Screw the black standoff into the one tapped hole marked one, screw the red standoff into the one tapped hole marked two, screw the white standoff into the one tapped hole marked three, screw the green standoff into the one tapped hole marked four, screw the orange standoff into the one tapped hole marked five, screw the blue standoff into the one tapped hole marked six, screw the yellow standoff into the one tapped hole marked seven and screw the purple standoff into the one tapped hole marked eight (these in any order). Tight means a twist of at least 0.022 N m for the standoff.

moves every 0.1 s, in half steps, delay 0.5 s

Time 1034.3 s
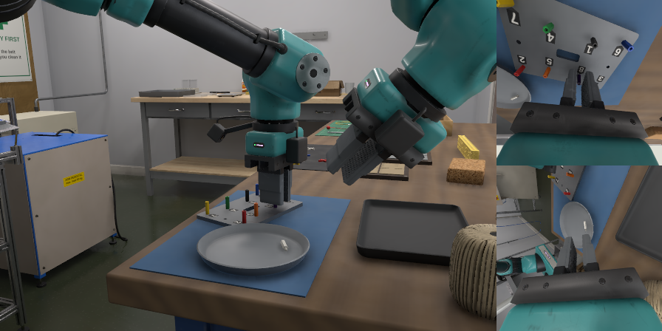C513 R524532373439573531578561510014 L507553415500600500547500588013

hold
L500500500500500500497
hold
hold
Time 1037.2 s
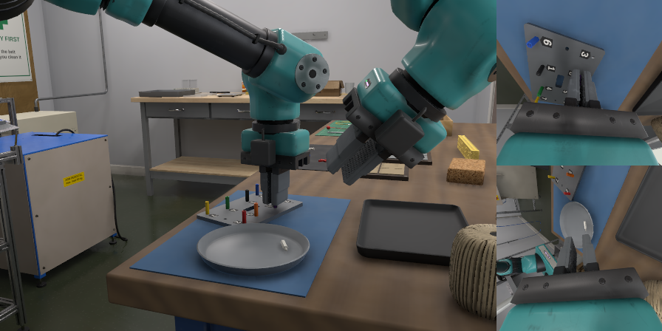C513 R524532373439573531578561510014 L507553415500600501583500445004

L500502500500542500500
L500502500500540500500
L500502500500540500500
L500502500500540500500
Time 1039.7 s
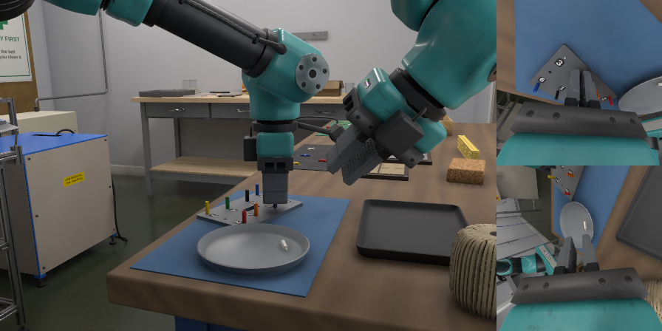C513 R524532373439573531578561510014 L507553415500600500496500400005

L500488500
L500478500
L500468500499498498500
L496464500499494496500
L487466499498484490500
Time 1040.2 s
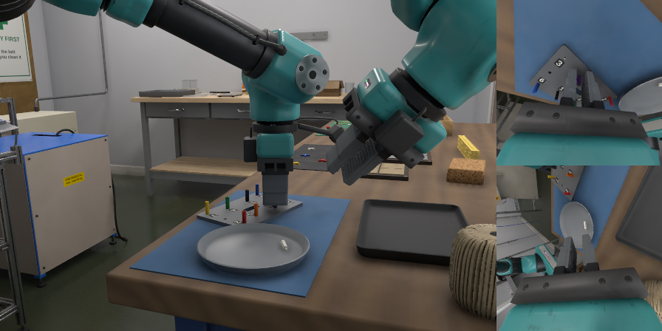C513 R524532373439573531578561510014 L507553415500600500496500400013

L476472499497470482509
R496502500495498493500 L461468498491452471500
R492506501491494487500 L451464495485440465500
R482508503484488474500 L445460496479436461500
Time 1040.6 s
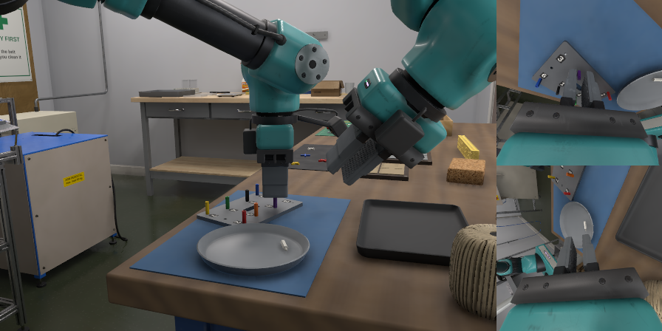C513 R524532373439573531578561510014 L507549415501600500496500400013

R476514505475482463500 L444460494474434461500
R472512506468478455500 L443460496468436461500
R472516504464476452500 L445460496464438462500
R467520504464476450500 L445460497463444465500
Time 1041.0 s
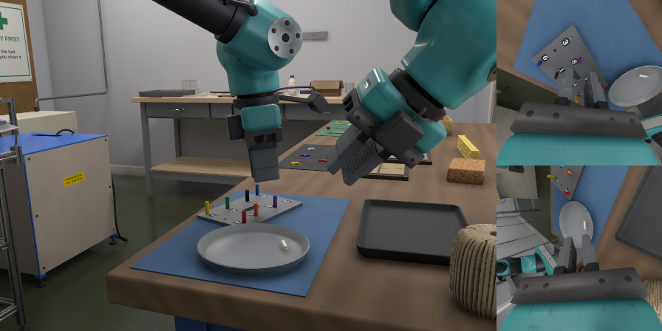C513 R524532373439573530579561510014 L503543415511599499513498401021

R470526505462476452500 L454466498464456469500
R472536504461476455500 L465474498472468477500
R478544504465480460500 L480484499482482486500
R482546503473484470500 L491492499491492493500
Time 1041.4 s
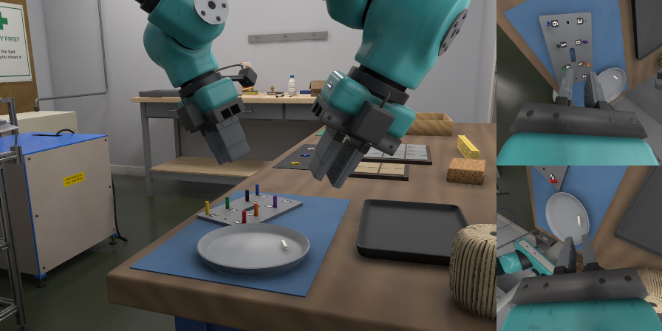C513 R520534374455588513589544511014 L492535414540591496553473420022

R486544503484490480500 L497498499495498498500
R496534500492494490500
R498524501
R500512500500500500500
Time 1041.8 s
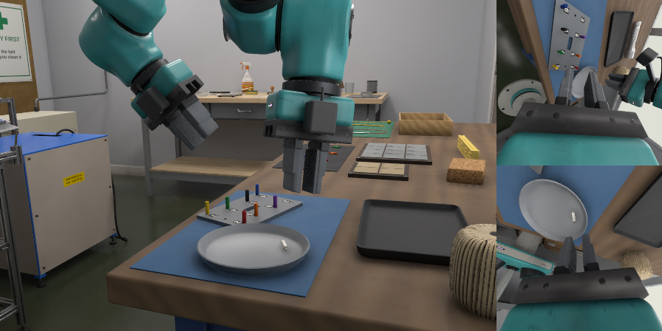C513 R513540375493597478597512522014 L480526413566575494567438458022

hold
hold
hold
hold
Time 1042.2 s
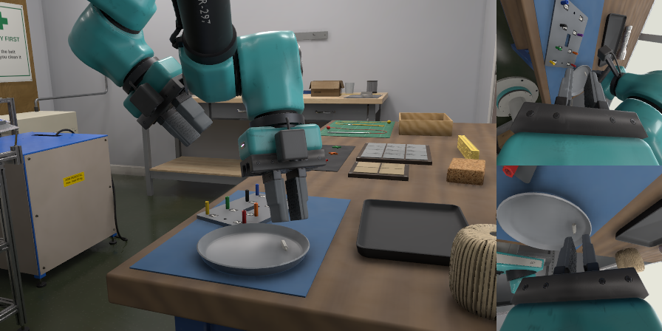C513 R511548375510593465596500529014 L479525413568573493566434464022

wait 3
R500504496
R500506494
R499506492
R500506489
R501508491
R499508492
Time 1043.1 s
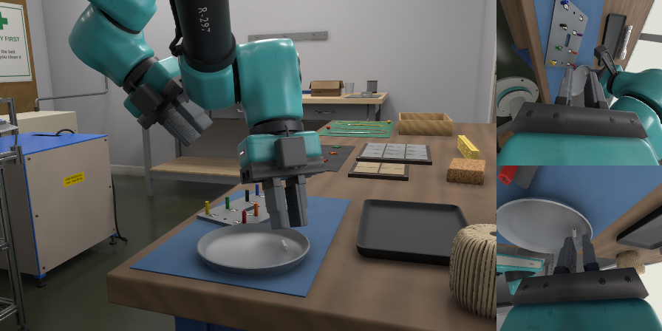C513 R510550375511593464596500529014 L479525413568573493566434464022

R499508492
R501506491
R502506493
R500504494
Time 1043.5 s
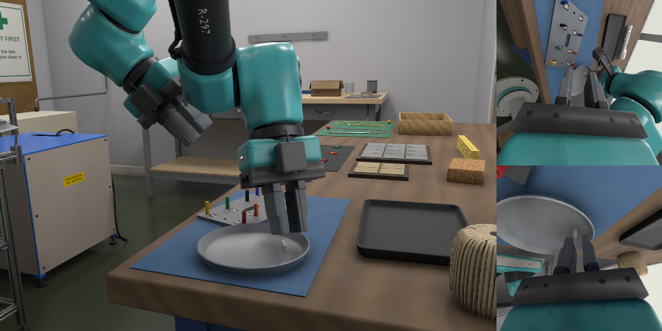C513 R510552373511593464596500529014 L479525413568573493566434464022

R499504496
R499504498
R501506497
hold
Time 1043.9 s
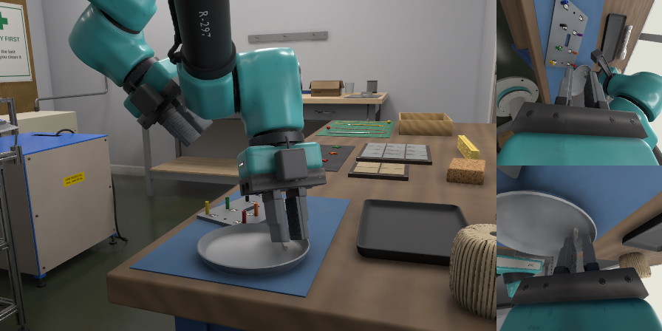C513 R510553372511593464596500529014 L479525413568573493566434464022

R499502498
R497502499
R497504499
R497504499
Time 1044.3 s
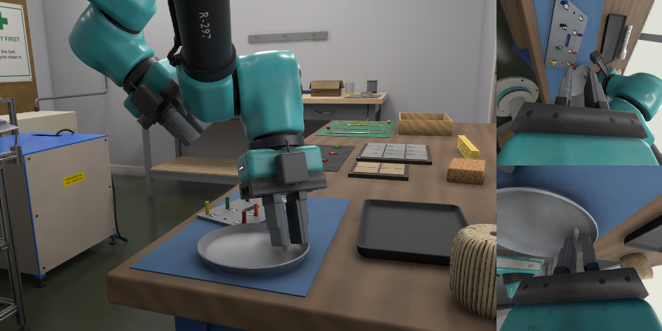C513 R510554371511593464596500529014 L479525413568573493566434464022

R497506499
R500500500
hold
hold
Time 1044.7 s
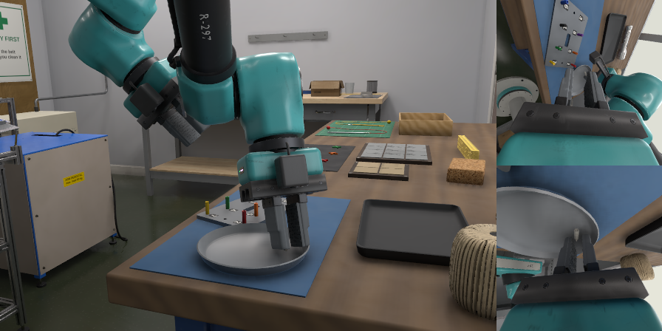C513 R510555370511593464596500529014 L479525413568573493566434464022

hold
hold
hold
R497500499
